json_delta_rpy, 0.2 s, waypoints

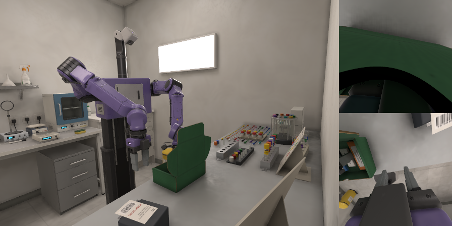R 540 -213 941, 0 1 -100, 14 -99 -1, 46. L 560 5 828, 8 1 -100, 7 -100 0, 41. Base. Camera 1171 -607 1262, -74 66 -14, 67 74 -4

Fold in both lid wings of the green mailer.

{"right": {"position": {"x": 30.4, "y": 13.0, "z": 21.4}, "rotation": {"roll": 1.4, "pitch": -1.4, "yaw": 21.8}}, "left": {"position": {"x": -4.7, "y": 2.1, "z": 62.2}, "rotation": {"roll": -0.2, "pitch": -0.1, "yaw": -1.2}}, "base": {"forward": 0.2, "left": 0.0, "turn_left": 0.0}}
